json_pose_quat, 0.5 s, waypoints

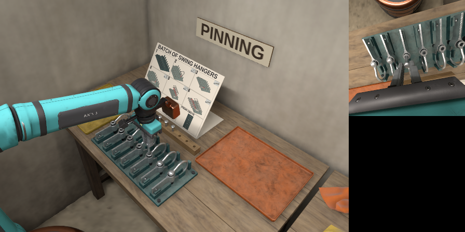R 578 39 141, 0 2 -100, -16 99 2, 16. Base. Camera 258 -609 900, 42 62 -66, 83 -56 0
{"arm": {"position": [0.578, 0.039, 0.141], "rotation": [0.001, -0.082, 0.997, 0.008], "gripper": 0.016}, "base": [0.000, 0.000, 0.000]}

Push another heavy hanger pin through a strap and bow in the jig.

{"arm": {"position": [0.578, 0.038, 0.104], "rotation": [0.002, -0.082, 0.997, 0.009], "gripper": 0.000}}
